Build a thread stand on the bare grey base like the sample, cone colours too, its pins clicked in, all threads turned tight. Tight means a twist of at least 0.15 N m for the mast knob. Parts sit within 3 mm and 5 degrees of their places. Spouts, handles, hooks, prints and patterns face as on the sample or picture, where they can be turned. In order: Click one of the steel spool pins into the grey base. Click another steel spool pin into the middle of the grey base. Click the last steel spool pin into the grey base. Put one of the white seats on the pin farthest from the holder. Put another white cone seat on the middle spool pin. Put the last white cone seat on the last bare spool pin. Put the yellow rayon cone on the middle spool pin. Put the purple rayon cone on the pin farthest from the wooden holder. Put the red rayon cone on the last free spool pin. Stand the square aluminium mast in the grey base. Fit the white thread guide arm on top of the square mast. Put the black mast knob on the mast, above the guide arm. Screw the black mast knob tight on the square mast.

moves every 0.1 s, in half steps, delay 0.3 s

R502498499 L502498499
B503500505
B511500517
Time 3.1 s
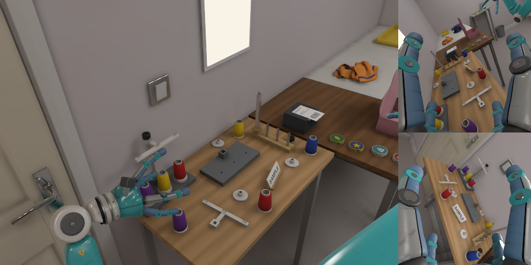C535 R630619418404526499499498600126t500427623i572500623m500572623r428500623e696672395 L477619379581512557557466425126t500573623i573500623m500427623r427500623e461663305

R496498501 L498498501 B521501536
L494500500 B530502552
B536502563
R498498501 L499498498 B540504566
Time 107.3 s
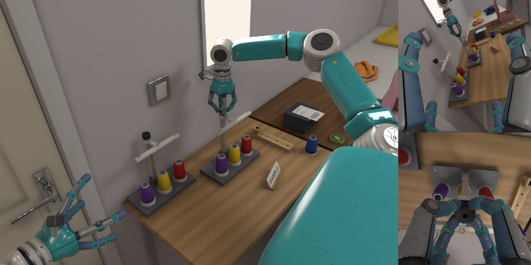C535 R515640490498600500600502501020t500485623i516500623m500518622r482500622e584581467 L443619362557512581579466449126t500573623i573500623m500427623r427500623e453663287

R502498499m498466475
Rm498466475
Rt499524484m498466475
R502496499500498500500t500513493i481500490m499480490r516500492
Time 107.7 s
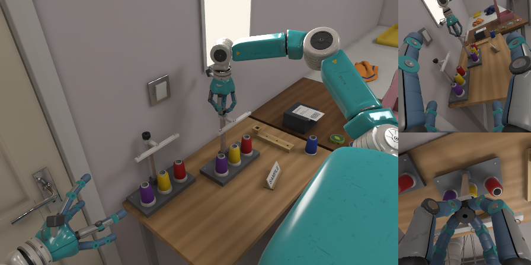C535 R515640490498600500596502472020t500485623i516500623m500518622r482500622e584579466 L443619362557512581579466449126t500573623i573500623m500427623r427500623e453663287

R502496499500496500500t500499500i499500500m500499500r501500500
R502498499500488500500t500498500i501500500m500501500r499500500
R502498499500478500500t500497500i502500500m500502500r498500500
R502500499500456500500t500497499i503500499m500503499r497500499
R499498498502428499500t500493500i507500500m500506500r494500500
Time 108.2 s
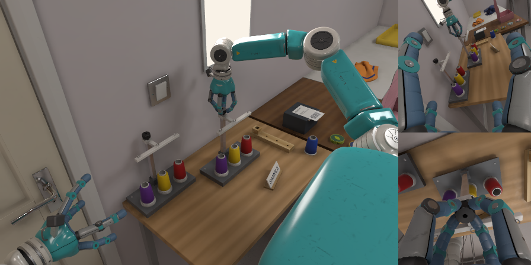C535 R515640490498600500596502473021t500484623i516500624m500519623r482500623e584579466 L443619362557512581579466449126t500573623i573500623m500427623r427500623e453663287

R501498497502410499500i507500499m500507500r493500500
R501496497502404499500i505500500m500504501r495500501
R502498499502402499500m500501500r499500500e502508506
R502498499502402499500m500499500r501500500
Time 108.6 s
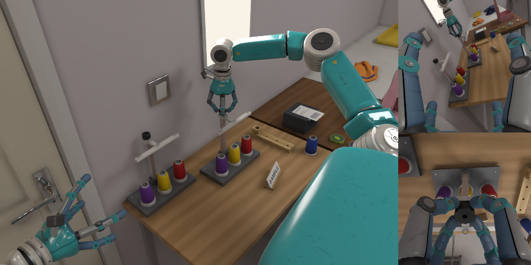C535 R515640490498600500600502506029t500480623i520500623m500522623r478500623e584581467 L443619362557512581579466449126t500573623i573500623m500427623r427500623e453663287

R502498499502402499500
R502496499502402499500
R502496499502402499500m500499500
R501496497501402497500e499506503
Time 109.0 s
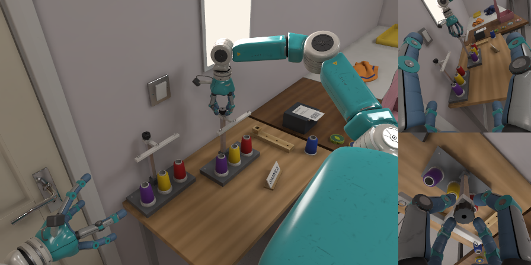C535 R515640490498600500572502570037t500475623i525500623m500526623r474500623e585583468 L443619362557512581579466449126t500573623i573500623m500427623r427500623e453663287

R501498497503402497500
R499498498502402499500
R502498499502402499500
R502498499502402499500
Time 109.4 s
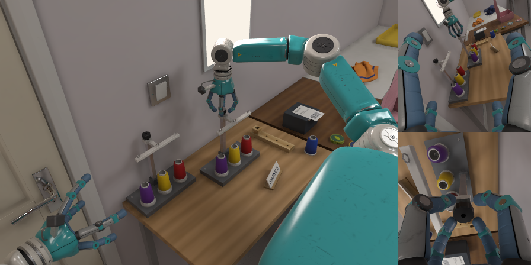C535 R515640490498600500507500600036t500475623i525500623m500525623r475500623e586586469 L443619362557512581579466449126t500573623i573500623m500427623r427500623e453663287

R501496497502424499500
R502496499500462500500
hold
hold
